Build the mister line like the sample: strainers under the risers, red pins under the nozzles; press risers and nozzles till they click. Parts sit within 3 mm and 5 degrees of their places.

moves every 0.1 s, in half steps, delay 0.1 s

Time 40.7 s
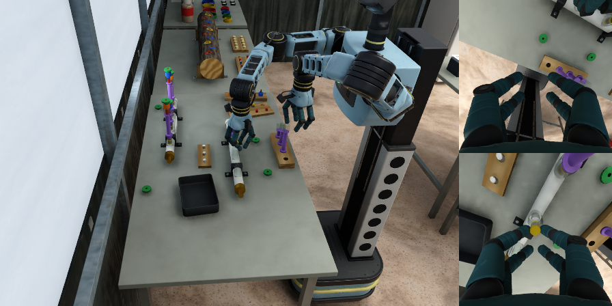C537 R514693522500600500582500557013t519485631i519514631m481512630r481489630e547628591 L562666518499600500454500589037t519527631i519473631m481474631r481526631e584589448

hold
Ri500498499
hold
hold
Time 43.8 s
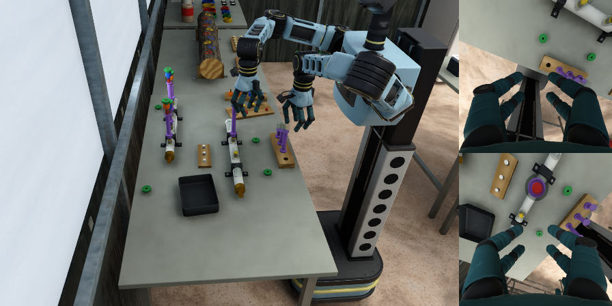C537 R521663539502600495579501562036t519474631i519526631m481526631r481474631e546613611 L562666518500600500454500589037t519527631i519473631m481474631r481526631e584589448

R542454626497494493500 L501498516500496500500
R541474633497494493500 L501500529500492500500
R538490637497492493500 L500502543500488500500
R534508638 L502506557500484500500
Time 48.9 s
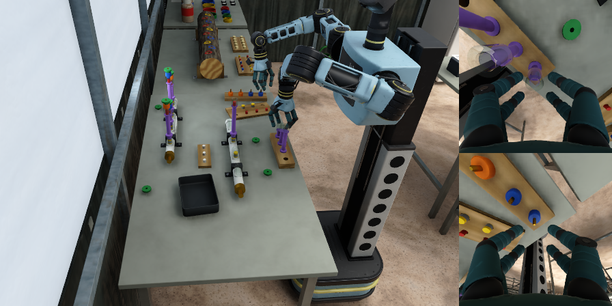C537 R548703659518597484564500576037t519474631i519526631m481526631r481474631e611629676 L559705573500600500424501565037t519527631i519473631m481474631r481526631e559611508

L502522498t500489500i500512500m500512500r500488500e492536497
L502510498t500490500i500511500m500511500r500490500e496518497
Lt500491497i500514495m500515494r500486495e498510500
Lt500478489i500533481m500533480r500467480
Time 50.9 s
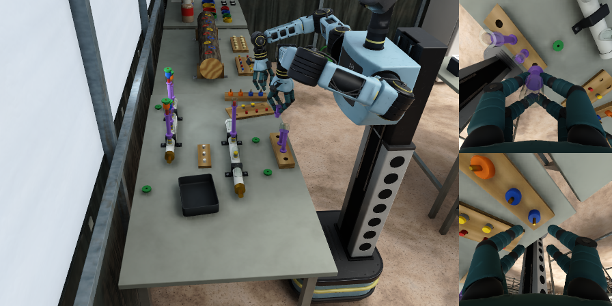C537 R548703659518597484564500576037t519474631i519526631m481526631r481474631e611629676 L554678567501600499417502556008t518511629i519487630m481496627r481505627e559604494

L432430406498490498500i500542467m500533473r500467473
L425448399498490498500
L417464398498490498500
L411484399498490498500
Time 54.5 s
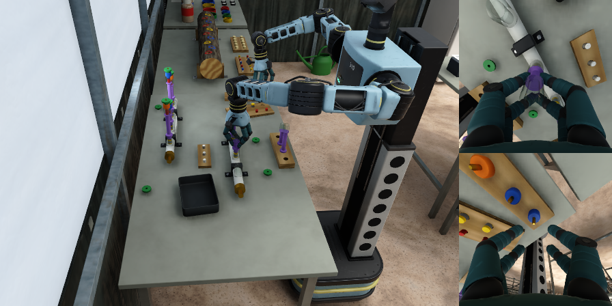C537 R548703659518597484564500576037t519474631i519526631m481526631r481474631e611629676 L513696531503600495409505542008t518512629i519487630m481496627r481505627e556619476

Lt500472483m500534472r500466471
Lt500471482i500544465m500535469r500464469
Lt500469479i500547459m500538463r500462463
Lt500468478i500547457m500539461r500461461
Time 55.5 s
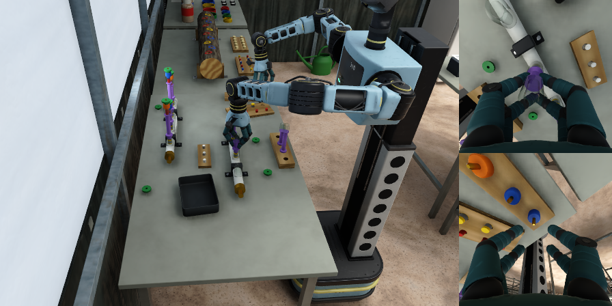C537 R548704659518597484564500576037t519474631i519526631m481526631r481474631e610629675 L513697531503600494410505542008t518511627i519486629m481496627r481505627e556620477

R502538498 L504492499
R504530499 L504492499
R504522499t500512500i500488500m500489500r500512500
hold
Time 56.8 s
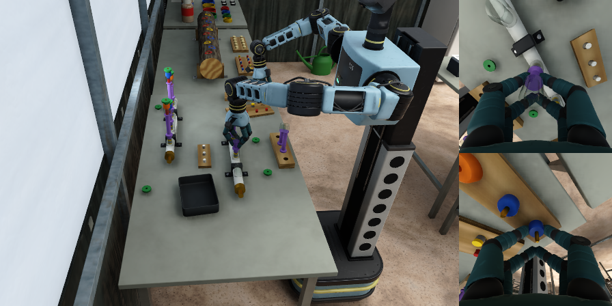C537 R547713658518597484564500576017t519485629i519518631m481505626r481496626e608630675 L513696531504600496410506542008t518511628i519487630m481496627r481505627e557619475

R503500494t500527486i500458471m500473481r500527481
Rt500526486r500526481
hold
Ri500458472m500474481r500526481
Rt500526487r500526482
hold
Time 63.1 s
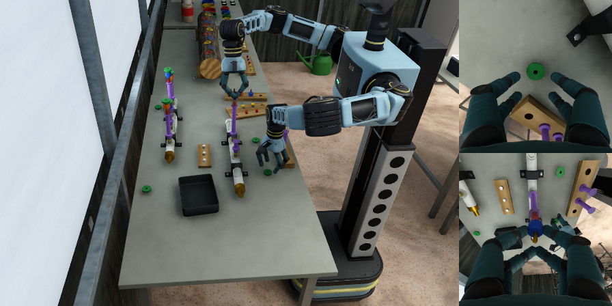C537 R509656547507597475599495509017t518484630i519517630m481505626r481495626e549613623 L544713519500600500423500564045t518531631i519469631m481469631r481530631e564621455

R502526498i501464477
R503532496i501464477
R503538494i501464477m500478486
R503536494t501525487i500464479m500477485r500522485
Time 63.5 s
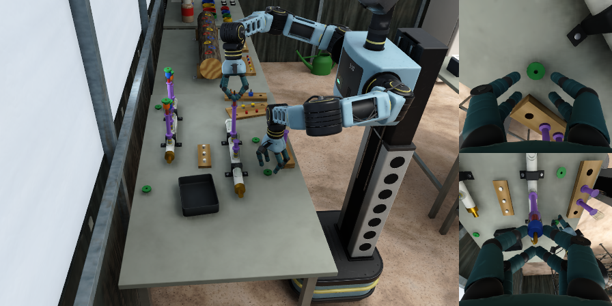C537 R509658547507597475600495509017t518484630i519517630m481505626r481495626e548614624 L545713519500600500423500564045t518531631i519469631m481469631r481530631e564621455

R503536494t501526487i500462477m500476483r500524483
Rt501528485i500459473m500472480r500527480
Rt500531483i500456469m500469476r500530476
Rt500532482i500455467m500468474r500531474
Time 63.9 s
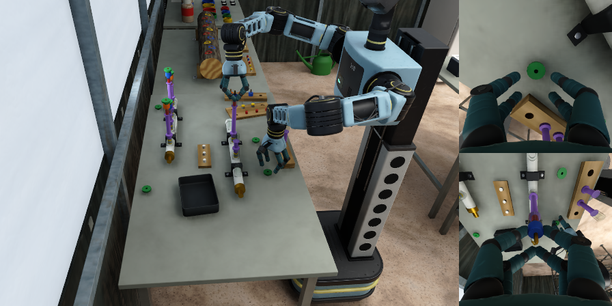C537 R510658547506597476600496509016t518484629i519516629m481505626r481496626e548614623 L545713519500600500423500564045t518531631i519469631m481469631r481530631e564621455

Ri500455466m500468473r500532473
Rt501532482
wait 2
R500516498 L498510500
R500502500 L498520500
R500496500 L498526500
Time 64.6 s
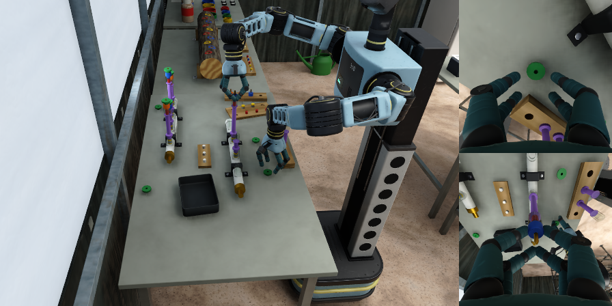C537 R509658547506597476600496509016t518484629i519517630m481505626r481496626e548614623 L545714519500600500423500564045t518531631i519469631m481469631r481530631e564622455

R500492500 L500524500t500495500i500505500m500505500r500494500
L502516500
Rt500531482m500469474r500531474 L504510501t500494500i500505500m500505500
Rt500530483i500455466m500469475r500530475 L504504501t500495500i500505500m500505500r500496500
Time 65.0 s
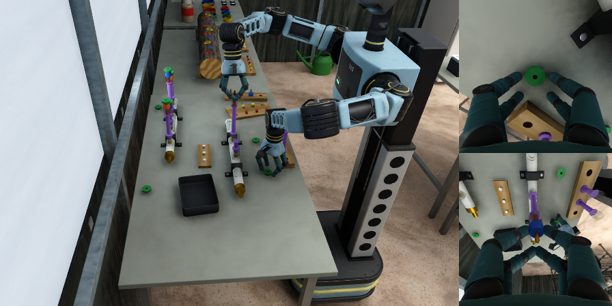C537 R509658547507597475599495509016t519485629i519518630m481505626r481496626e548614623 L544718519500600500423500564038t518527631i519473631m481473631r481526631e563624456

Rt500529484i500455468m500470477r500529477 Lt500496499i500505499m500505499r500494499
L502500500t500488496i500518495m500518495r500481494
Rt500528485i500456470m500471478r500528478 Lt500497499i500503499m500503499r500496499
Lt500495499i500506499m500504499r500496499
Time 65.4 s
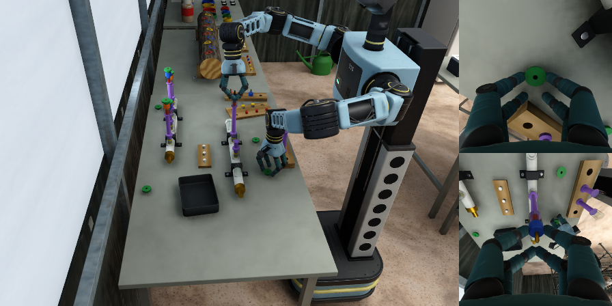C537 R509658547507597475599495509017t519485629i519518630m481505626r481496626e548614624 L544718519500600500423500564027t518521630i519478630m481483629r481515629e563624456

Ri500457471m500473480r500527480 Lt500495499i500508498m500501500r500499500
Rt500527486i500458472 Lt500496499i500506499m500501500r500501500
Rt500526486m500474481r500526481 Lt500498500i500504499m500498501r500502501
Rt500514495i500476490m500486492r500514492 Lt500499500i500503499m500496501r500504501
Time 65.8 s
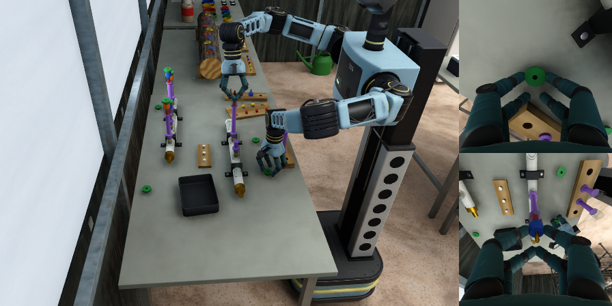C537 R509658547507596475599495509017t519485629i519518631m481505626r481496626e548614624 L544718519500600500423500564028t518521631i519477631m481484629r481515629e563624456

R504498499t500500499i500499500m500499500r500501500 Li500502499m500495501r500504501
R504500499t500498500i500502500m500502500r500498500 L502494500t500499500r500504501
Rt500496500i500504500m500504500r500496500 L499482504500498500500i500501500m500497501
R503496507500502500500t500492500i500508499m500512501r500487501e502492502 L495464505500496500500
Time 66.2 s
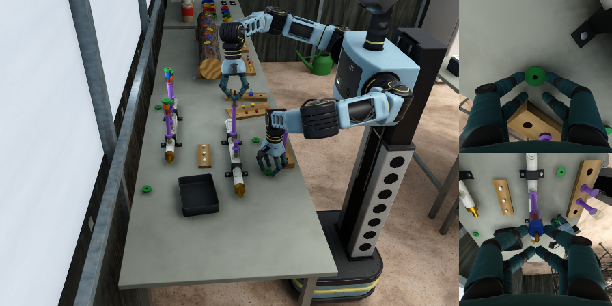C537 R509658547507596475599495509022t519482630i519520631m481508627r481493627e548614624 L544718519500600500423500564029t518522631i519477631m481480630r481519630e563624456

R503488517502506500500t500490501i500508500m500515503r500485503 L492444511500494500500t500499500r500502500
R505478540504514501500t500494501i500504500m500514503r500486503 L487424514500492500500m500499500
R505474564506520501500m500509502r500490502 L482406519500490500500
R504482590506528501500t500502500i500495499m500498501r500501501 L480396521500488500500i500501500m500499500
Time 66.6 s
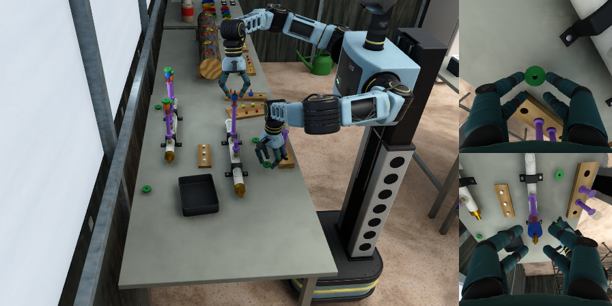C537 R509655551506597476600495504037t519473631i519527631m481522630r481479630e549612626 L542708521500600500421500561030t518522631i519476631m481478631r481521630e564620456

R503502610508532501500t500512497i500480494m500480494r500519494 L475390524500488500500
R501528618510536500500t500505499i500492498m500494499r500506499 L473390528500488500500i500503500m500501500r500499500
R501552620510538500500t500516495i500477491m500479491r500521491 L468390531498488500500e497456526
R501570616511538498500t500496502i500507503m500511503r500490503 L465394534498488500500i500503499e496454534
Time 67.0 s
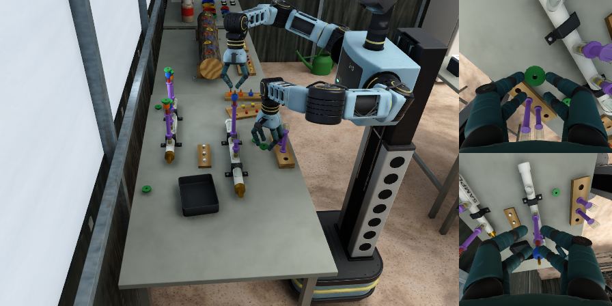C537 R509657569500598479599496485018t519481629i519515628m481512628r481488628e555612639 L538689525499600500417499556029t518522631i519476631m481478631r481521630e565613456

R504582611511540498500i500510504r500488504 L463396538500490500500
R509588607511540498500 L460398542500490500500
R512590604513540498500 L457400545500492500500i500502500
R516590602513538498500 L456404551500492500500
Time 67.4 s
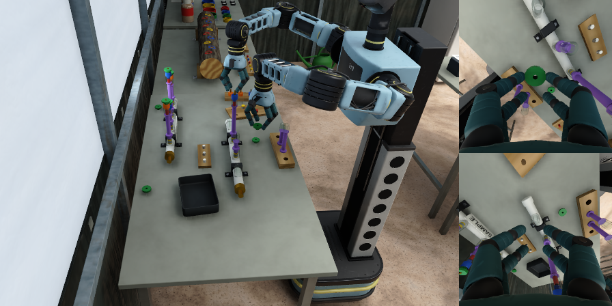C537 R510673590497599486591497459028t519478631i519521631m481521631r481479631e564618654 L530670532500600500413500550029t518522631i519477631m481479631r481520630e564604465

R518590601511538498500 L455408557500492500500i500501500m500499500
R522590602511538496500 L453414559500492500500
R526588602509540496500 L454420561502494500500
R527584600509538496500 L454428561502494502500
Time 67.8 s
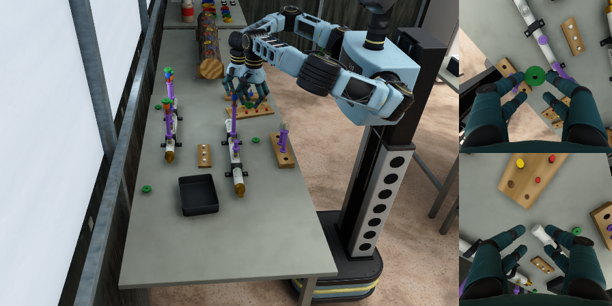C537 R513688608497600492580498439029t519477631i519522631m481522631r481478631e572624662 L522655542501600500411501546029t518522631i519476631m481478631r481520630e562600477

R527580596509536496500e544518528 L457440557
R527574588509534496500 L462454552500496502500
R523564573509530496500 L466468545500496502500
R518556556507524495500 L471484535
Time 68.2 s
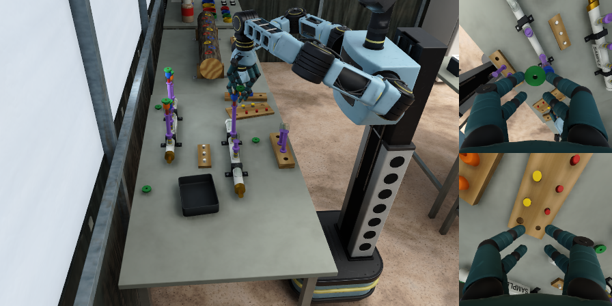C537 R516700622498600497567499426029t519477631i519522631m481522631r481478631e578626666 L515646551501600500410501544029t518522631i519476631m481478631r481520630e561599488

R512548537505518497500 L479498527
R508538522502514498500 L487508516
R504528509502510498500 L495512507
R503516505
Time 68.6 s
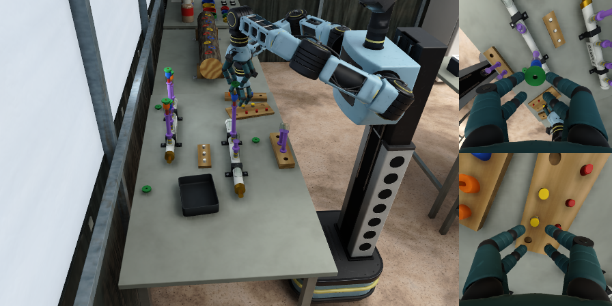C537 R518708629500600499559499419029t519477631i519522631m481522631r481478631e580629667 L511646556500600499410500543029t518522631i519476631m481478631r481520630e561600497

R502508500 L502506498
hold
hold
hold
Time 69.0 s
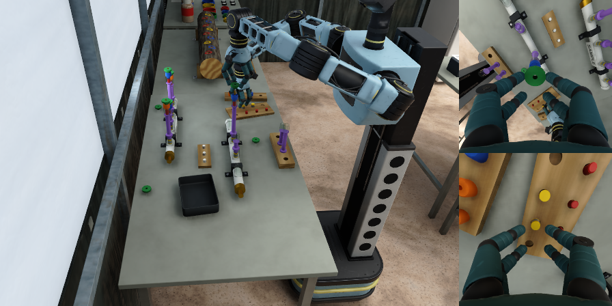C537 R518710629500600500557499418029t519477631i519522631m481522631r481478631e580629667 L511647556500600500410500543029t518522631i519476631m481478631r481520630e560601498

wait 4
L503498496
R501498496 L503498494
hold
hold
R503498496
hold
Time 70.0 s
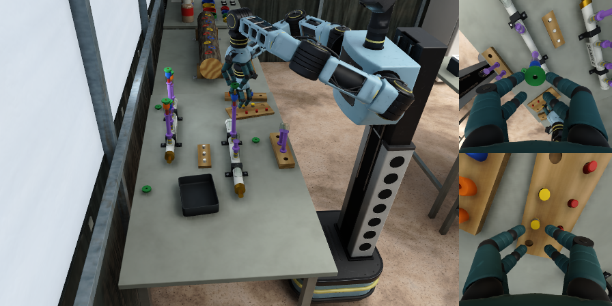C537 R518710629500600500557499418029t519477631i519522631m481522631r481478631e580629667 L511647556500600500410500543029t518522631i519476631m481478631r481520630e560601497

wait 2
R502508500 L504506499
R502518500 L504512499
R502524500 L504516499
R502524500t500505500i500495500m500496500r500505500 L502518498
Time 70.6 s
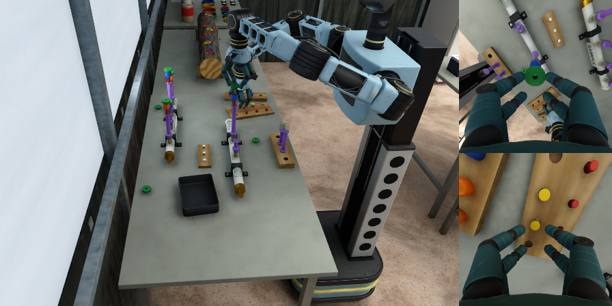C537 R518711629500600500557499418029t519477631i519522631m481522631r481478631e579629666 L511648556500600500410500543029t518522631i519476631m481478631r481520630e560601497

R502518498 L503520496
R502510498t500505500i500495500m500496500 L503522496
Rt500505500i500495500m500496500r500505500 L503520496
Rm500496500 L504516499
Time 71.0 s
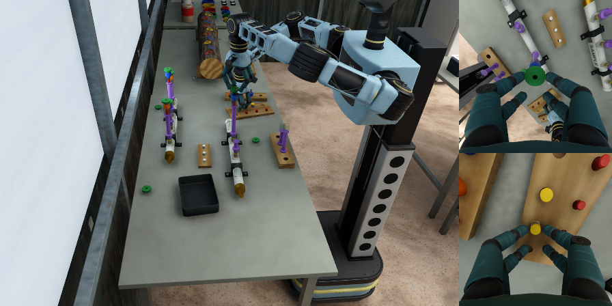C537 R518715629500600500557499418020t519482631i519518631m481519631r481482631e578630666 L511652556500600499410500543029t518522631i519476631m481478631r481520630e560602496

Rt500501500i500498500m500499500r500501500 L504510499t500499500i500501500
R502496498t500506498i500490496m500491497r500509497 L503506496t500501500i500499500m500499500r500501500
R502488498t500511495i500482492m500483493r500517493 L503502496t500504500i500496500m500496500r500504500
R503478496t500513494i500480490m500481491r500519491 L504500499502498500500t500506500i500494500m500494500r500506500
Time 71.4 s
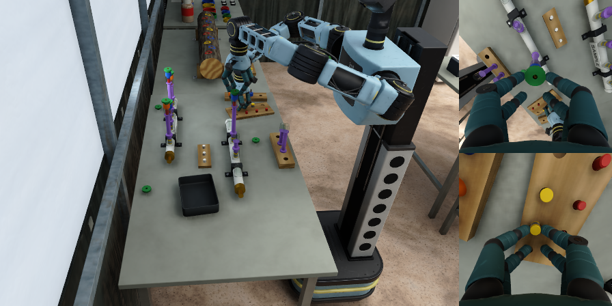C537 R518715629500600500557499418013t519485631i519514631m481515630r481486630e578630666 L511654556500600500410500543030t518522631i519476631m481478631r481520630e559603496

R500474488500498500500t500511495i500483492m500489495r500511494 L507500507502496500500t500508500i500494500m500493500r500509500
R496474475500494502500t500510497i500484494m500494498r500506498 L515504519502490498500
R490472452500488500500t500509497i500486494m500495498r500505498 L528512538505482497500
R486466430500482500500t500508498i500486495m500496499r500504499 L543524554509474497500t500499500i500501500m500500501r500500501
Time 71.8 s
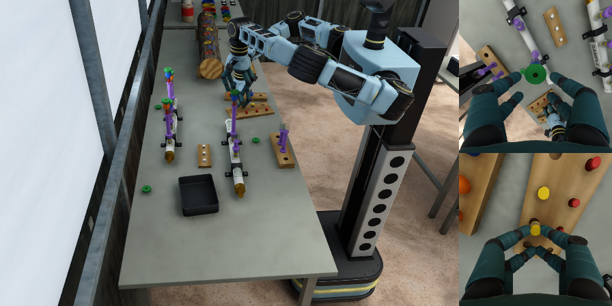C537 R518712628500600499558500419010t519487630i519513630m481507627r481495627e579630666 L512654557500600500409500541044t518530631i519470631m481471631r481528631e559603496

R482458407500476500500t500507498i500489496m500498500r500502499e444484463 L564536562511466498500t500491498i500513497m500512498r500488498
R479450393500472500500t500505498i500491497m500501500r500499500 L584546562513460496500t500496500i500504500m500503500r500497500
R476444384500470500500t500504499i500493498m500502501r500498501 L602552545515458497500t500489498i500516496m500516496r500484496
R475444380500470500500t500503499i500495498m500504501r500497501 L613554524515456497500t500501501i500497501m500497501r500503501e501488460
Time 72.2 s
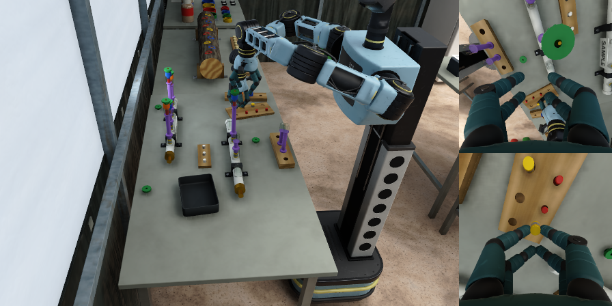C537 R514705614500600500568500427011t519486631i519514631m481507628r481493628e571628661 L521660567501600505403500524032t518525630i519477630m481476630r481523630e559604498

R475444380500470500500t500502500i500496499m500504502r500496502 L618554499514454499500e506478442
R477446382500470500500i500497499m500504501 L620554477514454499500e510474435
R477450388498470500500t500502499m500503501r500497501 L613552461514456499500e512474431
R480458395498474500500t500502499i500498499m500503501r500497501 L602552451514460499500
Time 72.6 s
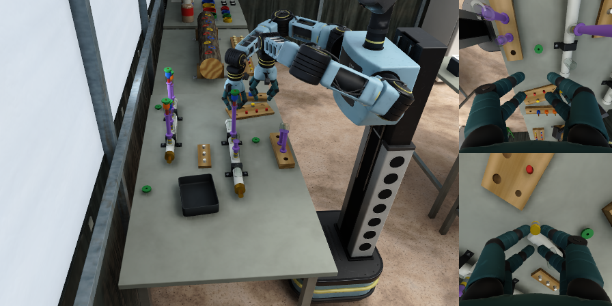C537 R510696594501600500580500440013t519486631i519514631m481511630r481490630e560625649 L539669570498599514400498498034t518526631i519475631m481475631r481525631e560601490

R482470407498476502500t500501499 L582552452513464498500
R486482422500480502500 L562552458510470500500
R489496439500484502500t500502499i500495498m500499499r500501499 L542550471508476499500
R494508456500488500500t500505498i500492497m500495498r500505498 L526546482506482501500
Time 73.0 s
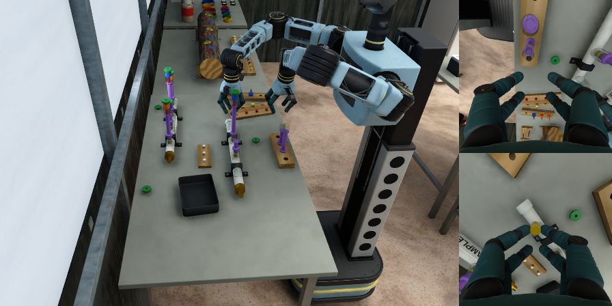C537 R506691578501600500588499452013t519485631i519515631m481514630r481488630e552623638 L554678563494598521403499476036t518526631i519474631m481474631r481526631e562597481

R497514473t500507498i500490496m500493497r500507497 L514536490504488501500
R500514488500496500500t500508497i500487495m500491497r500509496 L507524495502492500500
Rt500508497 L505512497
R502502498500498502500t500507498i500489496m500497499r500503499 L502506498
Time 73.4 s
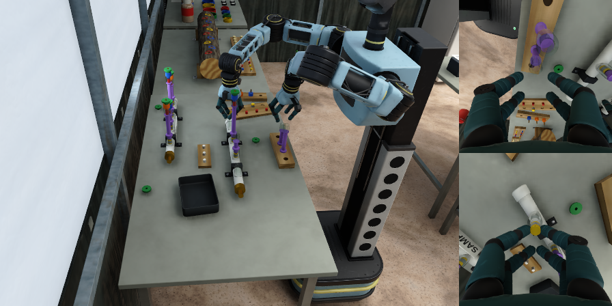C537 R505692572501600500590499457011t519486630i519514631m481508628r481493628e550624633 L557685561492597523406500467036t518526631i519474631m481474631r481526631e562597480

Rt500505498i500491497m500499500r500501500
Rt500504499i500492498m500501501r500499501
Rt500503499i500494498m500503501r500498501
Ri500495498m500504501r500497501
